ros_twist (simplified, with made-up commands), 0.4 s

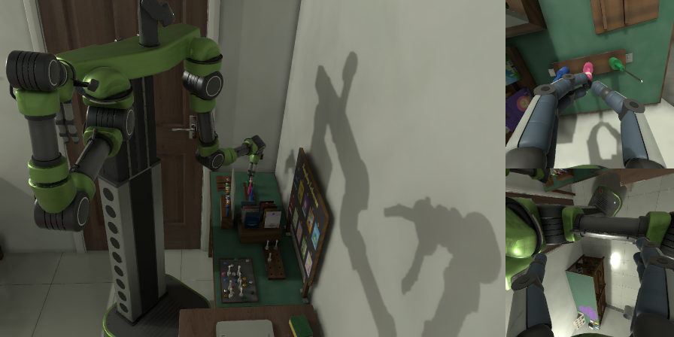R 188 -404 1668, -23 36 -90, 56 -71 -42, 126, tips 0 -75 146, 12 74 147, -12 74 147. L 87 663 871, -5 -6 -100, -40 92 -3, 5, tips 0 11 146, 12 -11 147, -12 -12 147. Base. Camera 1021 -940 2165, -42 71 -56, 83 55 9

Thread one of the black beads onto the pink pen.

right_twist: {linear: {x: 0.000, y: 0.000, z: 0.000}, angular: {x: 0.00, y: 0.00, z: 0.00}}
right_gripper: {position: 0.126}
right_thumb: {thumb_x: 0.000, thumb_y: 0.000, thumb_z: 0.000}
right_index: {index_x: 0.000, index_y: 0.000, index_z: 0.000}
right_middle: {middle_x: 0.000, middle_y: 0.000, middle_z: 0.000}
left_twist: {linear: {x: -0.001, y: 0.001, z: -0.014}, angular: {x: 0.00, y: 0.00, z: 0.00}}
left_gripper: {position: 0.001}
left_thumb: {thumb_x: 0.000, thumb_y: 0.000, thumb_z: 0.000}
left_index: {index_x: 0.000, index_y: 0.000, index_z: 0.000}
left_middle: {middle_x: 0.000, middle_y: 0.000, middle_z: 0.000}
cmd_vel: {linear: {x: 0.000, y: 0.000}, angular: {z: 0.000}}
